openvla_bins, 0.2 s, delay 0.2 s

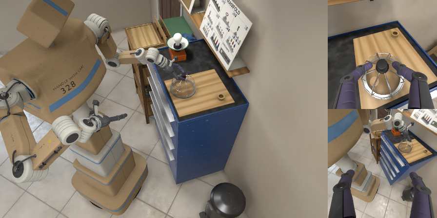R -242 22 1106, 16 -22 96, 99 8 -14, 126, tips 0 -74 146, 0 74 147. L 114 -205 1529, 76 40 51, -1 80 -61, 45, tips 0 31 146, 0 -31 147. Base. Camera 1227, -3 -61 -79

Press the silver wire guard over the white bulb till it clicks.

128 128 128 128 128 128 255 128 128 128 128 128 128 128 128 128 128 128 128 65 128 127 128 128 128 128 128 128 128
